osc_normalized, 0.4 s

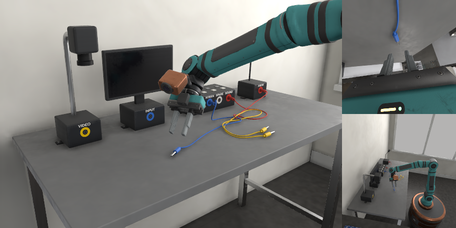R 620 174 872, -32 60 -73, -88 -47 0, 31. Camera -95 719 1235, 77 -56 -32, -59 -81 -1

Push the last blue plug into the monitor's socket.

[0.002, 0.006, -0.213, 0.000, 0.000, 0.000, 0.44]
